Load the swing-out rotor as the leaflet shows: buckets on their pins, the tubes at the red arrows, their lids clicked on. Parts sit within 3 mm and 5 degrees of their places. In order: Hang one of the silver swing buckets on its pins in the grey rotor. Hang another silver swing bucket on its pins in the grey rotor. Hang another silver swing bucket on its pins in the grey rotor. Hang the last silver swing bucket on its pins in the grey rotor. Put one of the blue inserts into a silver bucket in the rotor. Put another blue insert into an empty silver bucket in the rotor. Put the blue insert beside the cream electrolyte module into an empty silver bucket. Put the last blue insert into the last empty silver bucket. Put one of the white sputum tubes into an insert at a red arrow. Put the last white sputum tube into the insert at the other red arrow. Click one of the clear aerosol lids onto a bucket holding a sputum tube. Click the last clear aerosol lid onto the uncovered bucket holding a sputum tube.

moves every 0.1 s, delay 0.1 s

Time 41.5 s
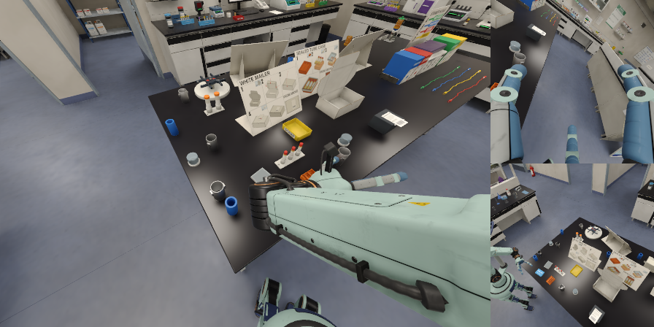C553 R570585299590528532535492407142t500418647i571541647m429541647e551507230 E523553

hold
R500502500
R500508499e500508500
R500516499e502517499
R499520499e502522499
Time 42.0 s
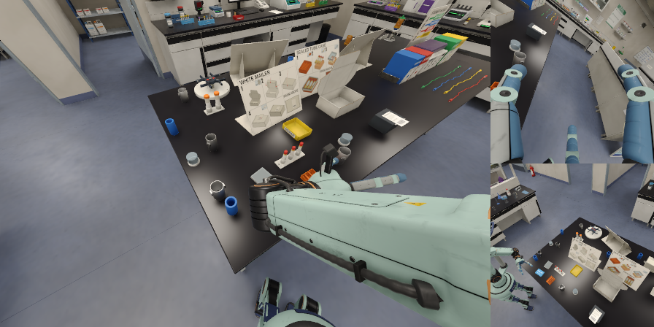C553 R569586299590528532535492407142t500418647i571541647m429541647e550506230 E523553

R499523500e500522502
R500526501e499522504
R501523501e500521502
R500519500e502519500
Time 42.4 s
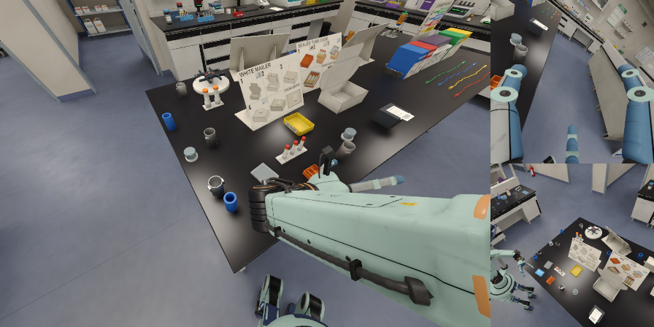C553 R569587298591528532535492407142t500418647i571541647m429541647e550508231 E523553

R500520500e501520501
R500520501e501520501
R500520501e502520501
R500521500e502520501
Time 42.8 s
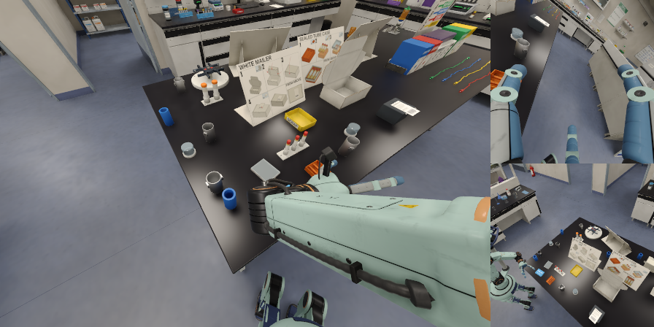C553 R569587298591528532535492407142t500418647i571541647m429541647e550507231 E523553

R500521500e502521501
R500518500e504521500
R500513500e506519497
R500507500e504511497
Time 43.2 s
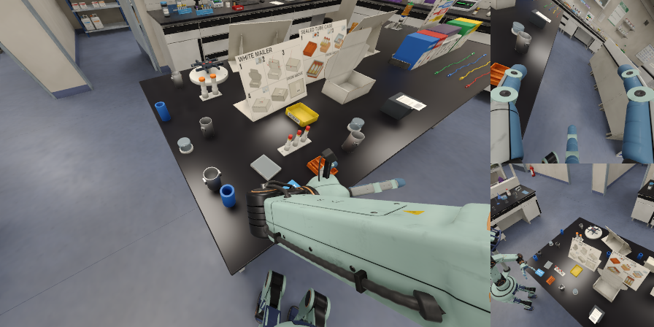C553 R568587296591528532535492407142t500418647i571541647m429541647e551507230 E523553

hold
hold
hold
hold
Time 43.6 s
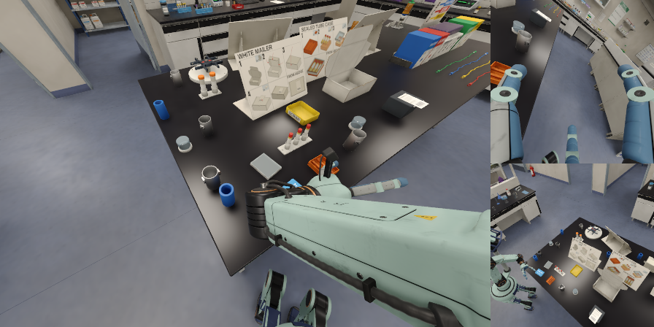C553 R568586296590528532535492407142t500418647i571541647m429541647e552508228 E523553

R508502510504501506500t500502500i498499500m502499500
R515503522508501514500t500512500i490494500m510494500
R520504529511502525500i490494500m510494500
R523504532513503533500t500510499i491495499m509495499
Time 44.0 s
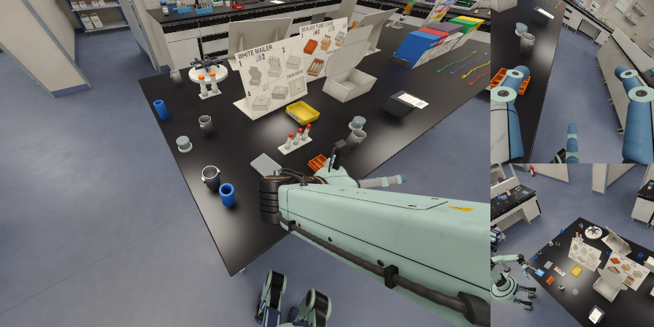C553 R573587302586539533534505406132t500426647i564537647m436537647e553507226 E523553

R523503531514504537500t500507499i491495499m509495499
R521502531515506539500t500506500i490495500m510495500
R519501529515507537500t500506500i489494500m511494500
R518501527513508533500t500506500i491494500m509494500
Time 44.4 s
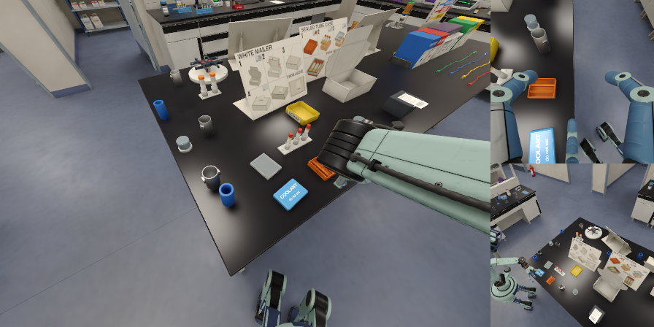C553 R582589316558572538513539409108t500435646i553531647m447531647e556506216 E523553

R517500525512510529500t500507500i496497500m504497500
R517501524511511525500t500508500i497498500m503498500
R519503528510515524500t500503500
R523504533511521523500t500505501i486492499m514492499
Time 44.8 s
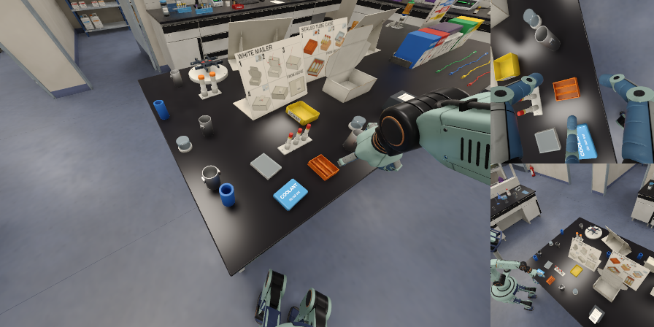C553 R589590327532584545479552418092t500444646i546527647m454527647e554506218 E523553

R527506540512528519500t500502500i499500500m501500500
R529506545512532514500i498499500m502499500
R531508550512535514500t500502499i506503500m494503500
R534508553513535516500t500501500
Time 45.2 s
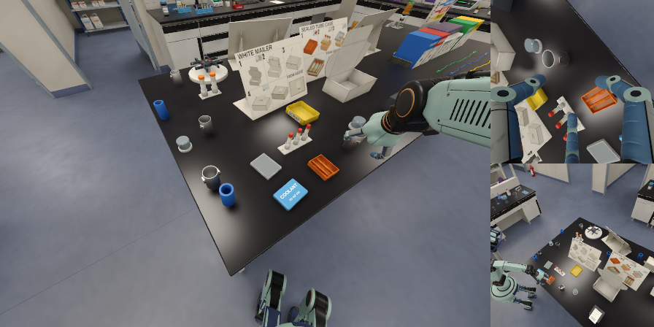C553 R601593346528584547433552447084t500447647i542524646m458524646e559510235 E523553

R535508553511531519500t500501500i503502500
R533508550509525521500
R526506540507517517500
R517504526504509511500
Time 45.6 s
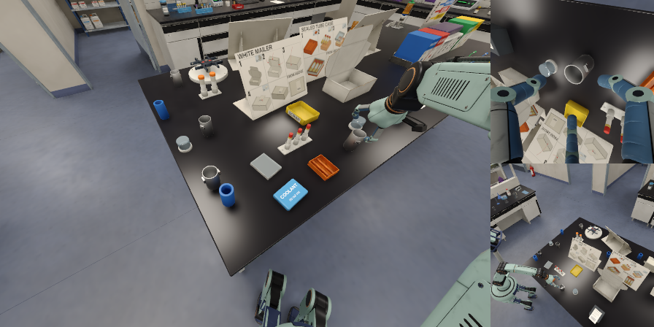C553 R616596368524585547406532488088t500448646i545526646m455525646e568523257 E523553

R508502512502504505500
hold
hold
hold
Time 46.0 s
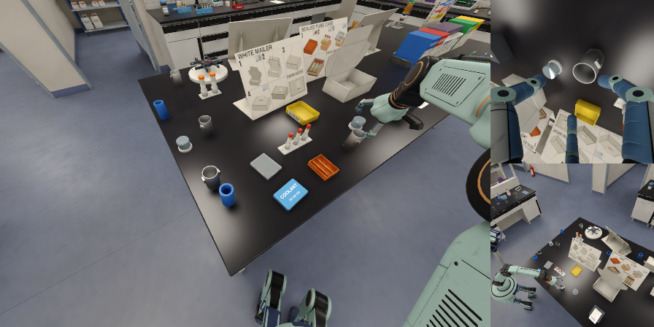C553 R619597372520585548404526495088t500448646i545526646m455526646e573529264 E523553

R501501502501507507500t500505500i496497500m505498500
R503502504503514515500
R504504504503519520500t500505500i496497500m505498500
R504505502502522524500t500505500i495498500m504497500
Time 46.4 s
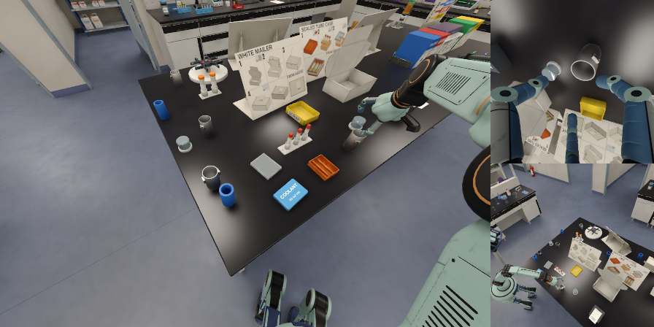C553 R619597373514587548401511509080t500452646i542524646m459524646e574531265 E523553

R502505502502524526500t500501500i498500500m501499500
R502505501501524526500t500510499i487493498m512493498
R502505501499524526500t500502500i498499500m502499500
R502506500497524526500t500510499i488493498m512493498
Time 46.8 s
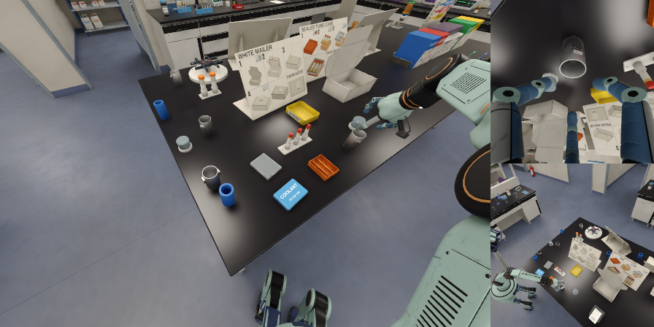C553 R620600374497588548414473544065t500458646i534520646m465520646e580536268 E523553

R501507500496524526500t500498501i504502501m496502501
R502508500496523525500
R501515501496518520500
R501524500497511513500t500498500
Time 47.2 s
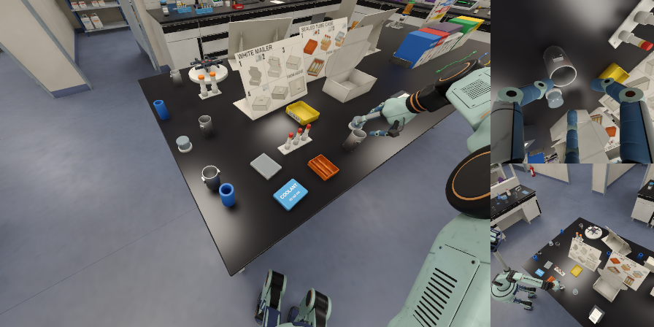C553 R620603374480586547451450571066t500459647i535521647m464520646e586543271 E523553

R500530500498506506500
R500530500500502502500
R500525500
R500516500
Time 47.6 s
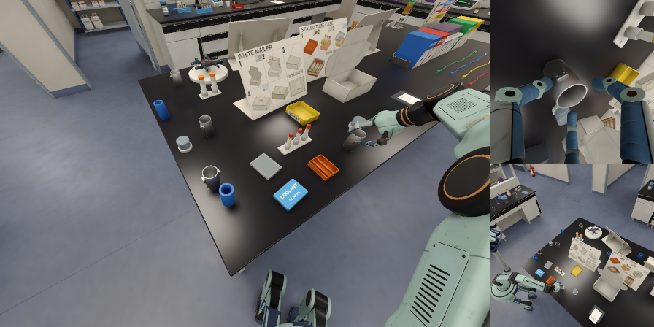C553 R620616374476585547461448576069t500457647i537521647m463521646e589548273 E523553

R500508499
hold
R500500500
hold
Rt500505500i496497500m504498500
hold
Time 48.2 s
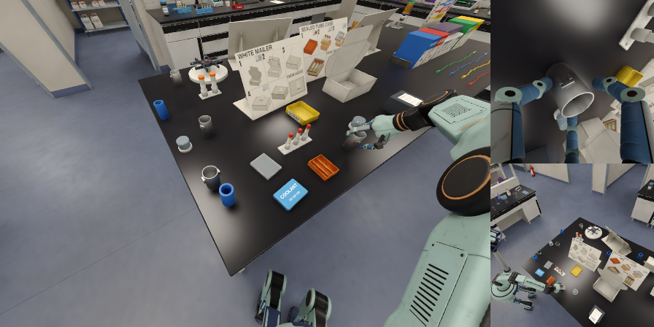C553 R620619374476585547461447576069t500457647i537521647m463521646e589548273 E523553

Rt500505500i496497500m504498500
Rt500501500i495498500m504498500
Ri495498500m504498500
Ri495498500m504498500
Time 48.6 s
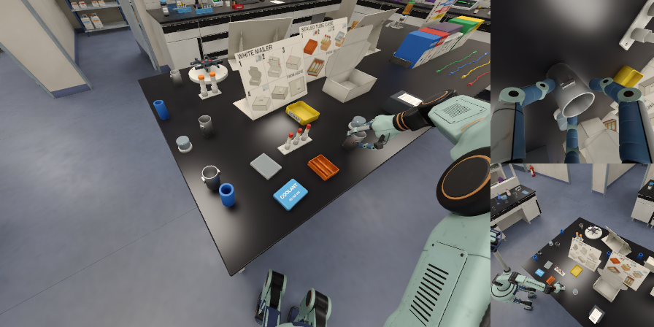C553 R620619374476585547461448576060t500462647i533518647m467519647e589548273 E523553

Ri499499500m504498500
Rm501499500
Rt500509498i489494497m510494497
Rt500518495i478488491m520488492
R500499500t500524492i471484486m528484487
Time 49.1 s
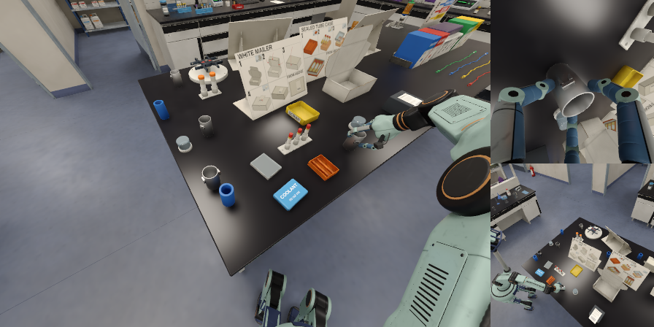C553 R620619374476585547461447576056t500463647i530517647m469517647e589548273 E523553

R500492500t500522492
R500485500m529484486
R500483500t500519493i475488489
R500484500
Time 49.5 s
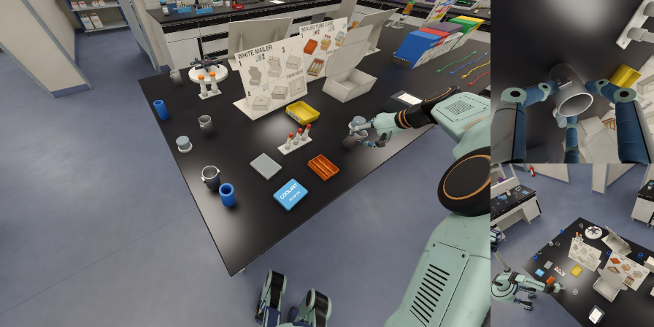C553 R620616374476585547461448576050t500466646i527514645m469517647e588548273 E523553

R500490500i475490489m530484485
hold
hold
hold
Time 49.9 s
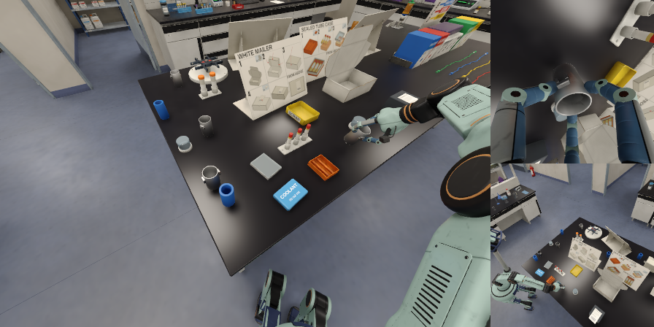C553 R620611374476585547461448576049t500467645i527513645m469517647e588547272 E523553

R494490495500501498500i475491489
R486479490500502494500
R476466484501504489500i474492489
R470458479501506485500
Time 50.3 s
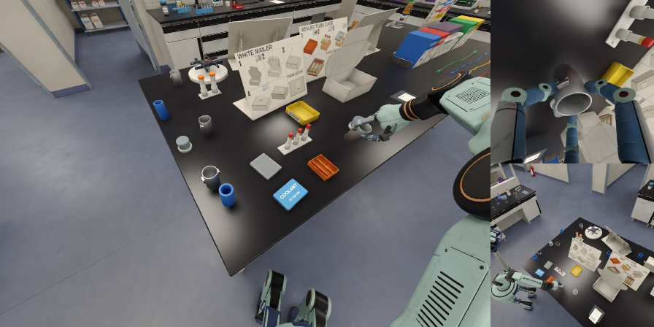C553 R616605371483586547460450577049t500467645i527514645m469517647e584540269 E523553

R467453476501507485500i474492489m529484486
R466450475501506486500
R468454477501505489500
R470457479500505491500
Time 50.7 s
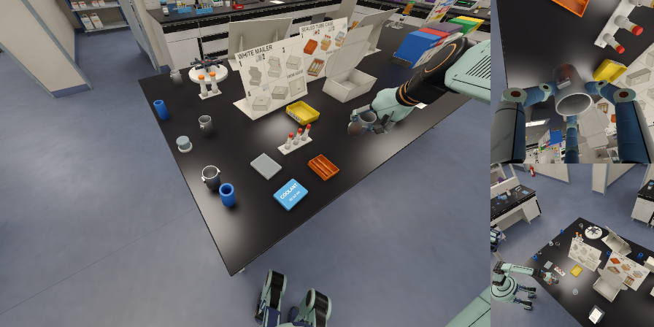C553 R602585361506586551457457579049t500468645i526515645m468517647e568520252 E523553

R477466484500503494500
R486478490500502497500i475492490m531484485
R493489496
hold
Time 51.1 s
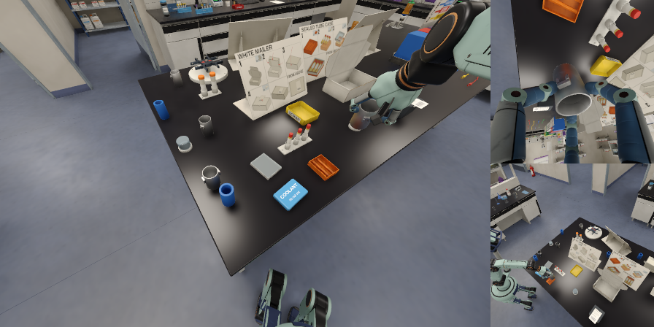C553 R594572355516585551458459581049t500468645i526515645m468517647e560512240 E523553

Rt500516495m530485486
hold
Ri475492490m531485485
B495503499
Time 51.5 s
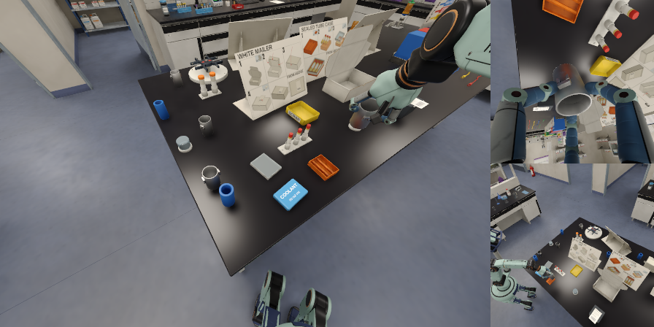C553 R593572355515585550458460581049t500468645i526515645m468517647e560512240 E523553

B485509497
R498498498 B474516495
B465523493
B458527491
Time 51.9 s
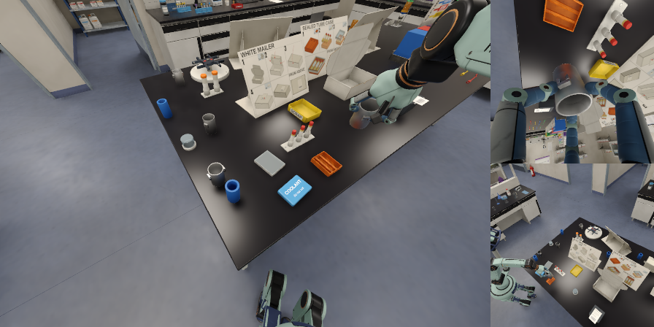C553 R593572355515585550458460581049t500468645i526515645m468518647e561512241 E523553

R499500500500500499500 B453531490
Rt499515495i475493490m531485484 B450533489
B447534489
B448533489
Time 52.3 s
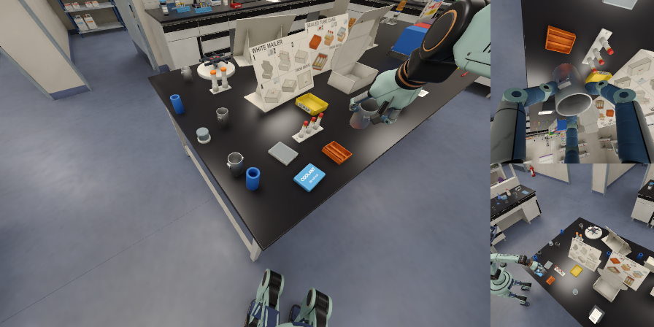C553 R593572355516585550457460581049t500468645i526516645m468518647e563512242 E523553

B450532490
B456529491
Rt499514495 B463524492
R501500501 B470519493
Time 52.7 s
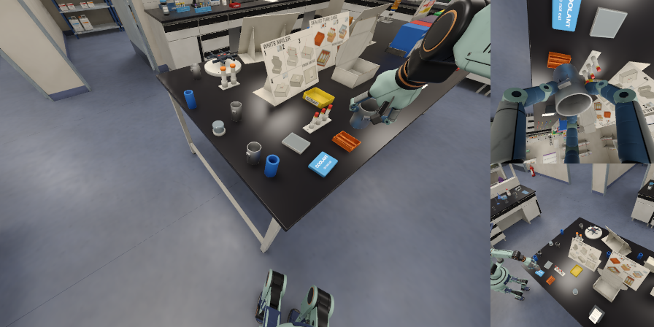C553 R594572355516585550457460581049t500468645i526516645m468518647e562512242 E523553

B479513496
Rt499514496i475494491m532486484 B490507498
B498503499
B501503500
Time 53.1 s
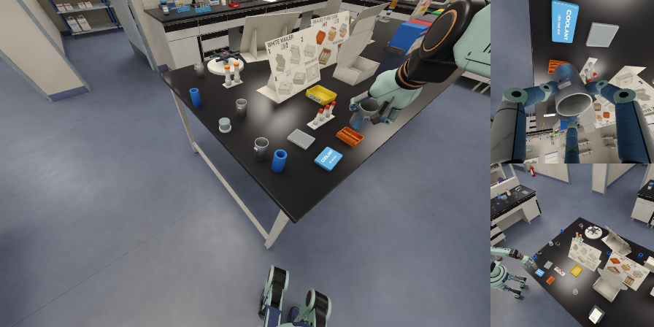C553 R594572355516585550457460581049t500468645i526516645m469518647e560512240 E523553

B500507501
Rt499513495 B499512501
B499517500
B499520500
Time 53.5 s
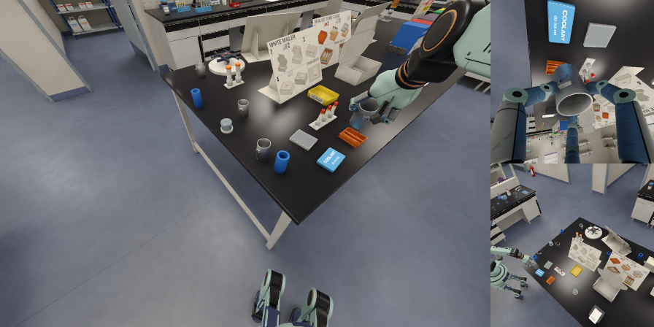C553 R593572355516585550457460581049t500469646i526516646m469518647e561512240 E523553

Rt499512496 B499523500
B499526501
B499528501
B499531501
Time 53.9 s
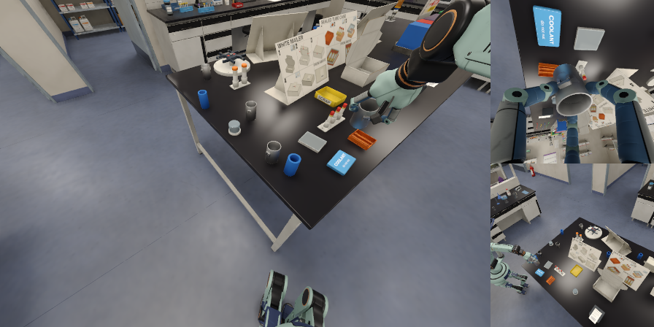C553 R593572355516585550457460581049t500469645i526516646m469518647e561512240 E523553

Rt499512496i475495491m532485483 B500533500
B500535500
B499536501
B499537501
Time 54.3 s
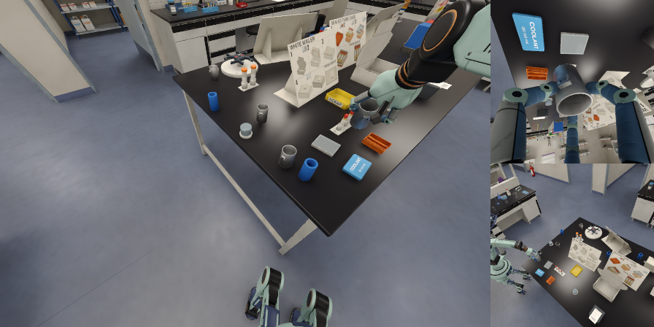C553 R593572355516585550457460581049t500469645i526516646m469518647e562512239 E523553

B499538501
Rt499511496m532486483 B499538501
B499538501
B499536501
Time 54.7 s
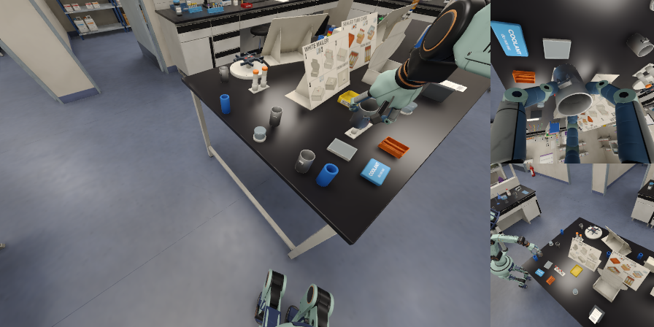C553 R593572355516585550457460581049t500469645i526516646m469518647e562512239 E523553

B500534501
B500534501
B499532500
B499530500
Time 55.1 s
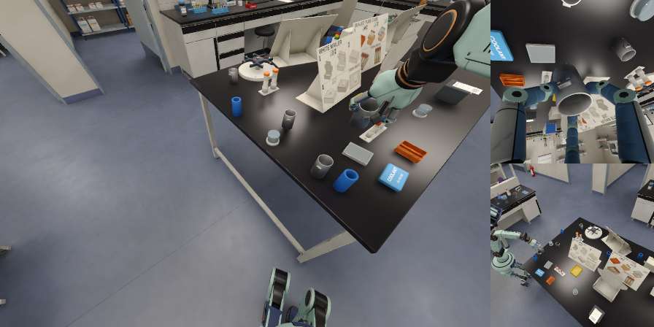C553 R593572355516585550457460581049t500469645i526516646m469518647e561512239 E523553

B499527501
B500524501
B500521501
B500517500
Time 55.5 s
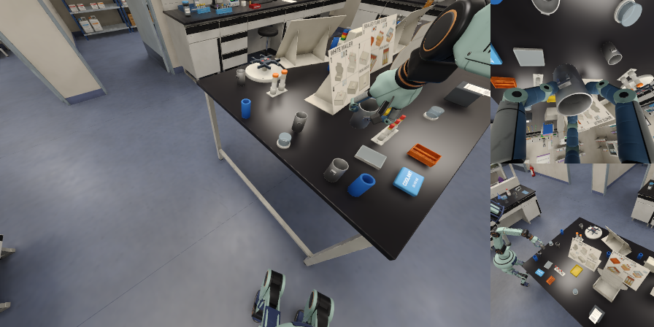C553 R594572355516585550457460581049t500469645i526516646m469518647e561512239 E523553

B499514500
B499510500
B500506500
hold
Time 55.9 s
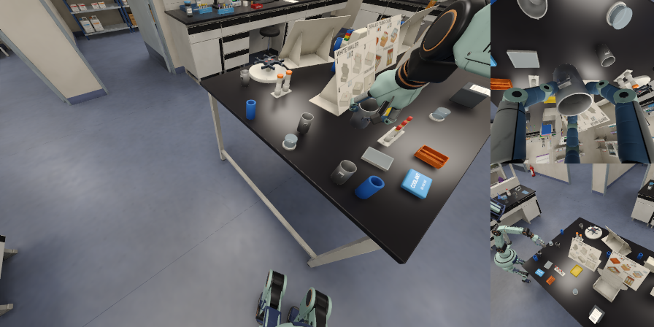C553 R593572355516585550457460581049t500469645i526516646m469518647e560512240 E523553

hold
hold
hold
hold
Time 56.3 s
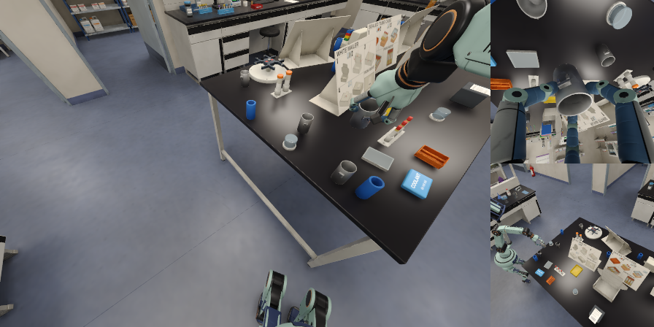C553 R593572355516585550457460581049t500469645i526516646m469518647e560512240 E523553

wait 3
B501502499
B502504499
B503505498
B504507497
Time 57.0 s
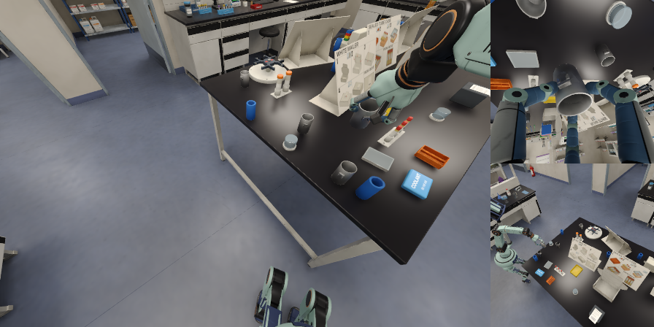C553 R593572355516585550457460581049t500469645i526516646m469518647e560512240 E523553

B504508497
B505510497
B506512496
B508514495
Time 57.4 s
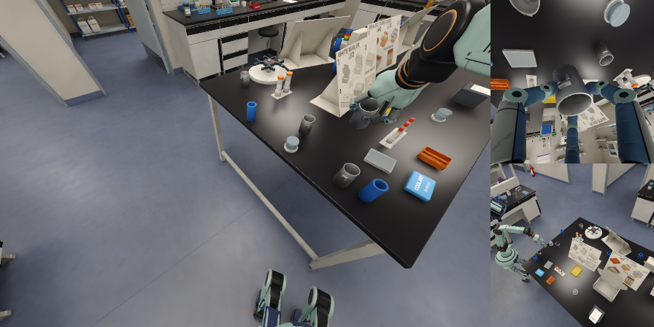C553 R593572355516585550457460581049t500469645i526516646m469518647e560512240 E523553

B509515494
B509517494
Rt499511497 B509518493
B510519493
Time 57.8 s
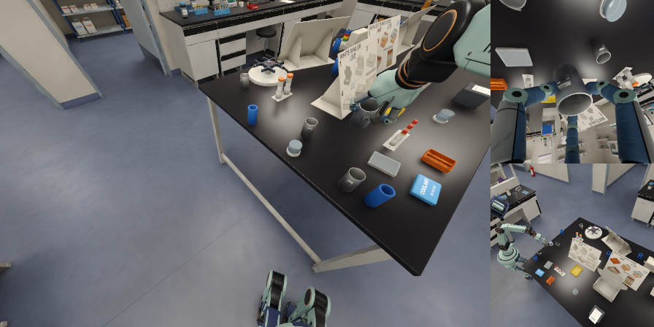C553 R593572355516585550457460581049t500469645i526516646m469518647e560512240 E523553

B512521492
Rt499511497 B512523492
Rt499511496 B513524491
Rt499511496 B514525491
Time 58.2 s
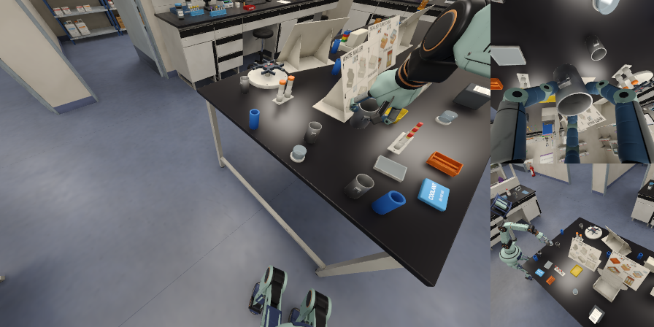C553 R593572355516585550457460581049t500468646i526516646m469518647e560512240 E523553

Rt499511496 B514526490
Rt499511496 B515528489
Rt499511497 B516530489
Rt499511497 B517531489
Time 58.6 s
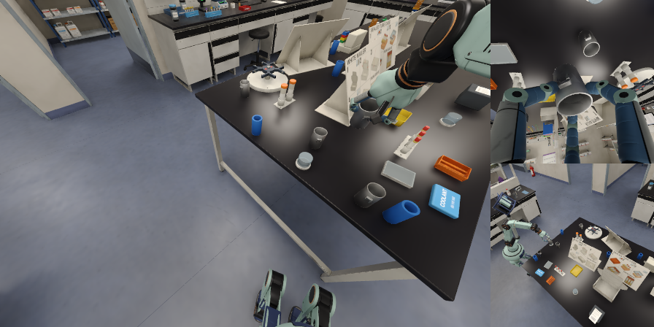C553 R593572355516585550457460581049t500469646i526516646m469518647e560512240 E523553

Rt499511497 B517531489
Rt499511496 B518532488
Rt499511496 B518533488
Rt499511496 B518534487
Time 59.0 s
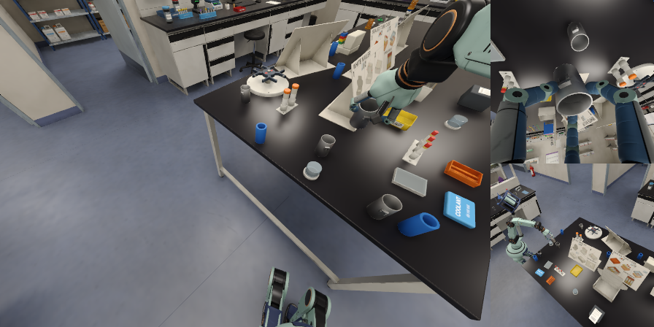C553 R593572355516585550457460581049t500468646i526516646m469518647e560512240 E523553

Rt499511496 B519535487
Rt499511496 B519535487
Rt499511496 B520537486
Rt499511497 B521537486
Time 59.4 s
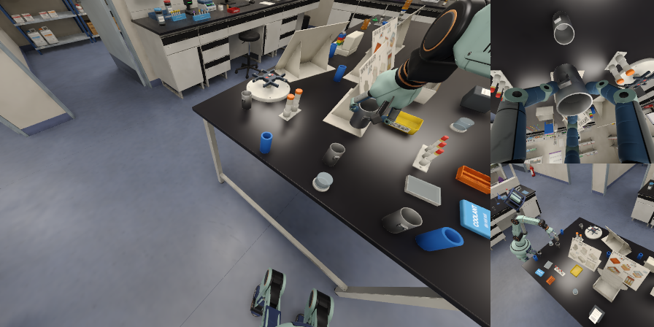C553 R593572355516585550457460581049t500469646i526516646m469518647e560512240 E523553

Rt499511497 B521538486
Rt499511497 B521539486
Rt499511496 B521539486
Rt499511496 B521539486
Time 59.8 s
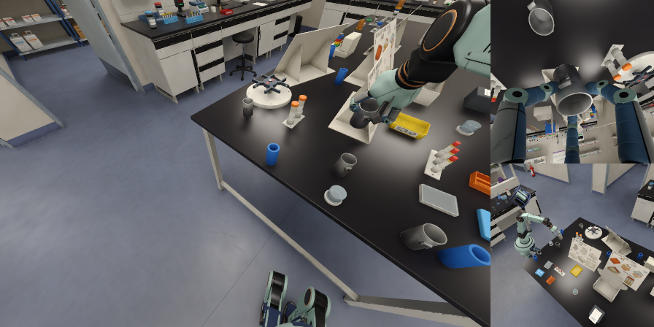C553 R593572355516585550457460581049t500468646i526516646m469518647e560512240 E523553

Rt499511496 B522539485
Rt499511496 B522540485
Rt499511496 B522540485
Rt499511496 B522540485
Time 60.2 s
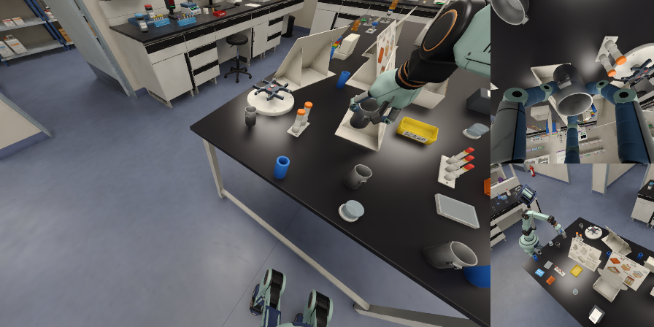C553 R593572355516585550457460581049t500469646i526516646m469518647e560512240 E523553

Rt499511497 B522540485
Rt499511497 B522540485
Rt499511497 B522540485
Rt499511496 B521540486
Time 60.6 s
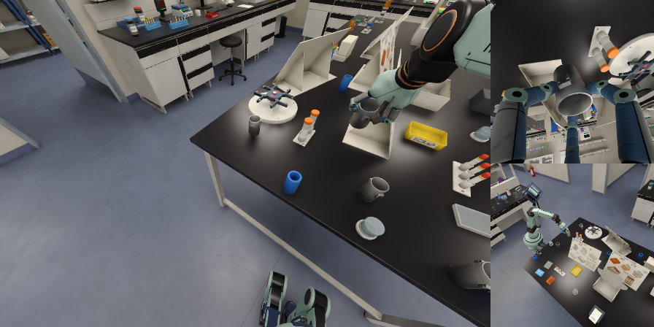C553 R593572355516585550457460581049t500468646i526516646m469518647e560512240 E523553

Rt499511496 B521539486
Rt499511496 B522539486
Rt499511496 B521538486
Rt499511496 B521538486
